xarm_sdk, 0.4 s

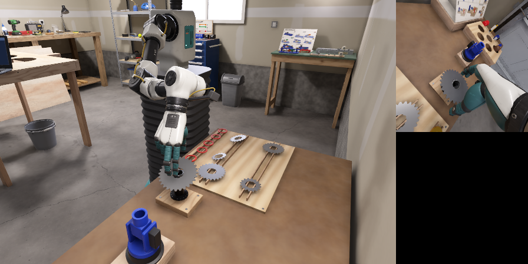R 442 -640 928, -7 13 -99, 30 -94 -15, 94, tips 15 -7 124, 23 101 125, 6 102 125, -10 40 66, -22 39 60. Base. Camera 786 -1106 1300, -46 77 -44, 86 51 0
arm.set_servo_cartesian([441.5, -640.5, 927.7, -171.6, 1.4, 17.7])
arm.set_gripper_position(828)
arm.move_thumb(14.7, -7.1, 123.9)
arm.move_index(23.3, 100.6, 125.3)
arm.move_middle(6.4, 102.3, 125.1)
arm.move_ring(-9.5, 40.1, 65.7)
arm.move_little(-21.6, 38.7, 59.6)
base.move(0.0, 0.0, 0.0)

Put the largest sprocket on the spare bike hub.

arm.set_servo_cartesian([452.6, -670.5, 927.2, -172.9, -0.2, 10.7])
arm.set_gripper_position(819)
arm.move_thumb(14.7, -6.6, 124.0)
arm.move_index(23.4, 100.7, 125.3)
arm.move_middle(6.4, 100.6, 125.0)
arm.move_little(-21.4, 38.6, 59.6)
